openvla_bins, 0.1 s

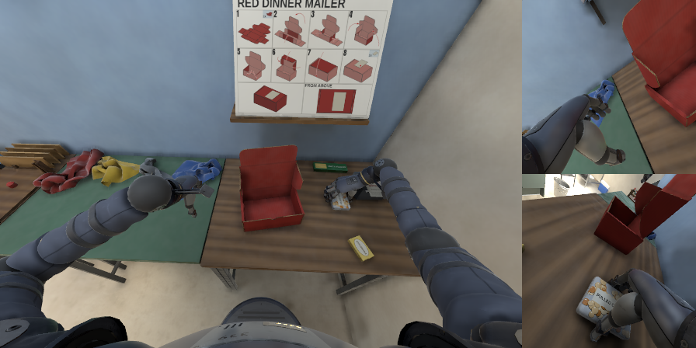R 348 114 778, 0 66 75, -100 -4 4, 87, tips 15 -5 124, 21 96 127, 4 98 125, -12 100 122, -27 96 107. L -207 87 558, 0 66 75, 5 75 -66, 73, tips 15 -3 125, 21 -91 126, 4 -90 125, -12 -91 122, -28 -91 109. Base. Head 1 49. Camera 1544, 0 -66 -75

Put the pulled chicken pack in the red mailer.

128 128 128 128 128 128 235 128 126 128 128 130 128 128 127 128 128 127 128 128 127 129 128 128 128 128 128 128 192 128 128 128 128 128 128 128 128 128 128 128 128 128 128 128 128 128 128 128 128
